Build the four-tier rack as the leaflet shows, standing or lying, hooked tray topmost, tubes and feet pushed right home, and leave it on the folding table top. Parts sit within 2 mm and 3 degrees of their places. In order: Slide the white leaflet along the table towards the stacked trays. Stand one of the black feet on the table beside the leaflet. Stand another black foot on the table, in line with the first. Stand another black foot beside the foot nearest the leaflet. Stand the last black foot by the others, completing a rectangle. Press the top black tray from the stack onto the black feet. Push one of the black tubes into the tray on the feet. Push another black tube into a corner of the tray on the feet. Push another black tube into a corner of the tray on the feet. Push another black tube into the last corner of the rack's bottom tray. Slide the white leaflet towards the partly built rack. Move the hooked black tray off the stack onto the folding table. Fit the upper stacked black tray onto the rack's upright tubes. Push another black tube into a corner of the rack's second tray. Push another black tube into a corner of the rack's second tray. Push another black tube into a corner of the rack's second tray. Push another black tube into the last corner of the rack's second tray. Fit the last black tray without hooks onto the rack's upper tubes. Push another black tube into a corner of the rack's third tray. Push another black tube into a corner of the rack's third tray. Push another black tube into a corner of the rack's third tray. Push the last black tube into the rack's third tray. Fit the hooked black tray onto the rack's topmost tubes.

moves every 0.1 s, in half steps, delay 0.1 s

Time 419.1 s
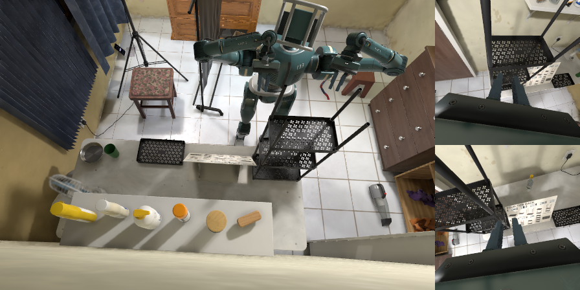C567 R552729413496577436400500506020e486716457 L633728415470564429408500539020e715728452

B501495500
B501493500
B501492500
B501490500
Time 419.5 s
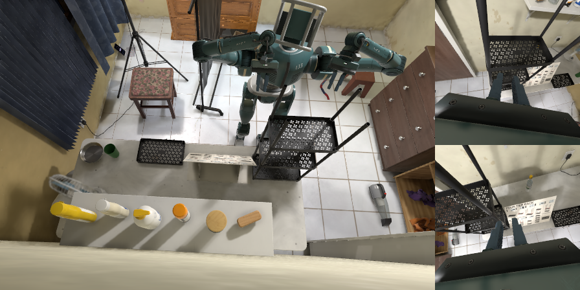C567 R550729413496577436400500506020e484716457 L631728415470564429408500539020e713728452

B502487500
B502485500
B502483500
B502481500
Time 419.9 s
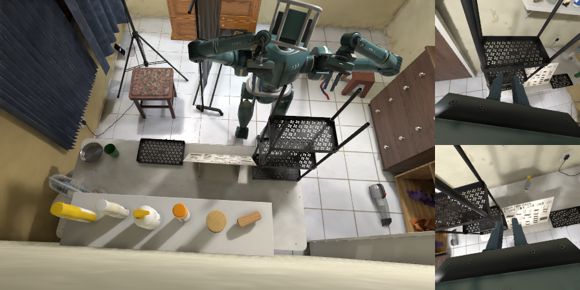C567 R545729413496577436400500506020e479716457 L626728415470564429408500539020e708728451

B502480500
B503478500
L500500500 B503477500
B503475500
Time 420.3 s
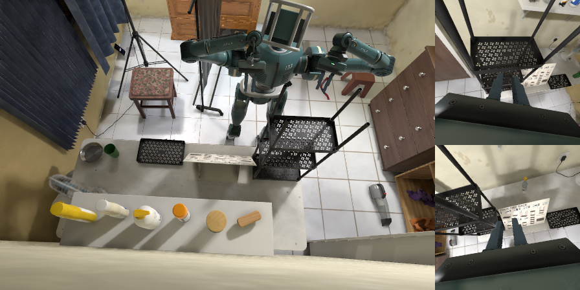C567 R536729412496577436400500506020e470716456 L617728414470564429408500539020e699728451

B503473500
B504471500
B504470500
B504469500
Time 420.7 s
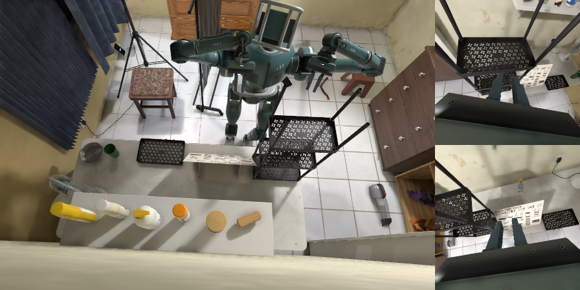C567 R524729411496577436400500506020e458716455 L605728413470564429408500539020e687728450

B504468500
B504467500
B504465501
B504464501
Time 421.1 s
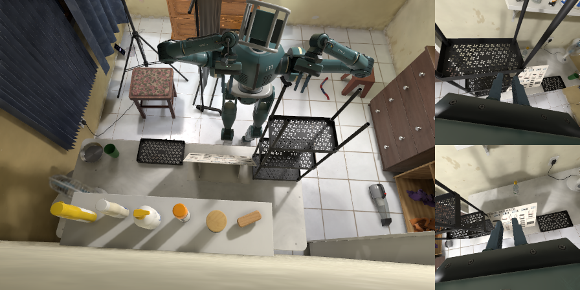C567 R510729410496577436400500506020e444716454 L591728412470564429408500539020e673728449

B505464500
B505463500
B505462500
B504462500
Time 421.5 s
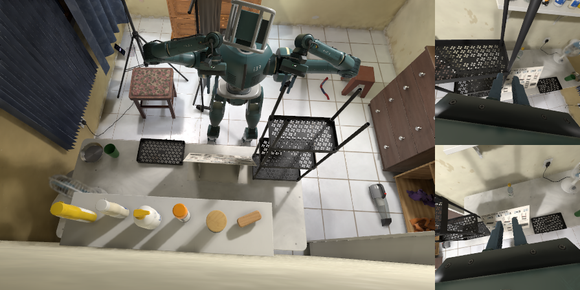C567 R494729409496577436400500506020e428716453 L575728411470564429408500539020e657728448

B505461500
B505461500
B505460500
B505460500
